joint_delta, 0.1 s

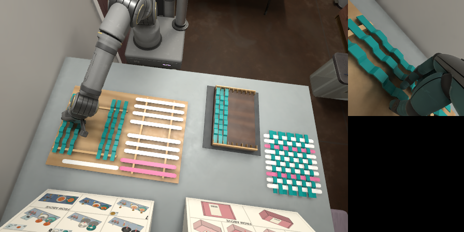R joints -4 43 -23 77 -25 58 93, 546 -200 30, 0 0 -100, -4 -100 0, 11, tips 13 22 104, 13 56 105, 6 37 62. Torso joints 477. Base. Camera 708 170 690, -33 1 -94, -10 99 5

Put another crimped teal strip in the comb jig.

R500500500500500500500494t500505500i500496500m500500500 B500500500
